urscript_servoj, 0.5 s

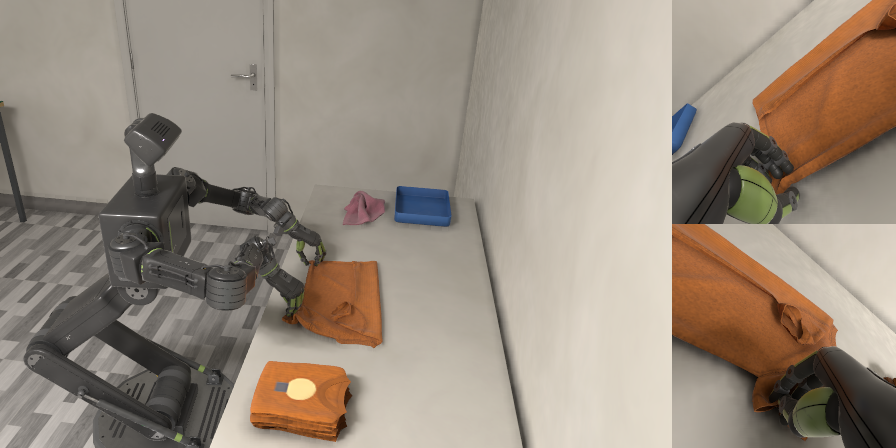R joints 95 32 -105 122 50 -87 107, 446 -91 796, 1 0 -100, 98 -20 1, 0, tips 16 56 117, 24 54 125, 5 39 120, -13 47 122, -28 49 109. L joints 48 44 -50 122 32 -89 57, 486 175 794, 8 -1 -100, -100 -1 -8, 16, tips 16 -34 123, 21 -64 125, 4 -67 125, -13 -64 122, -28 -66 110. Torso joints 278. Base. Camera 573 -1474 1827, 0 88 -47, 100 3 4
servoj([1.6520, 0.5575, -1.8277, 2.1331, 0.8702, -1.5179, 1.8622]) # right
rq_move(255) # right
set_thumb([0.016, 0.056, 0.117]) # right
set_index([0.024, 0.054, 0.125]) # right
set_middle([0.005, 0.039, 0.120]) # right
set_ring([-0.013, 0.047, 0.122]) # right
set_little([-0.028, 0.049, 0.109]) # right
servoj([0.8347, 0.7721, -0.8811, 2.1264, 0.5520, -1.5497, 1.0012]) # left
rq_move(211) # left
set_thumb([0.016, -0.034, 0.123]) # left
set_index([0.021, -0.064, 0.125]) # left
set_middle([0.004, -0.067, 0.125]) # left
set_ring([-0.013, -0.064, 0.122]) # left
set_little([-0.028, -0.066, 0.110]) # left
set_torso([0.278])
set_base([0.000, 0.000, 0.0000])

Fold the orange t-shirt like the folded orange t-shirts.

servoj([1.6521, 0.5570, -1.8276, 2.1322, 0.8709, -1.5175, 1.8614]) # right
set_thumb([0.019, 0.071, 0.108]) # right
set_index([0.020, 0.039, 0.117]) # right
set_middle([0.006, 0.038, 0.120]) # right
set_little([-0.027, 0.049, 0.109]) # right
servoj([0.8330, 0.7682, -0.8852, 2.1151, 0.5488, -1.5453, 0.9977]) # left
rq_move(255) # left
set_thumb([0.018, -0.053, 0.117]) # left
set_index([0.021, -0.053, 0.122]) # left
set_middle([0.004, -0.061, 0.124]) # left
set_ring([-0.013, -0.060, 0.122]) # left
set_little([-0.027, -0.062, 0.110]) # left
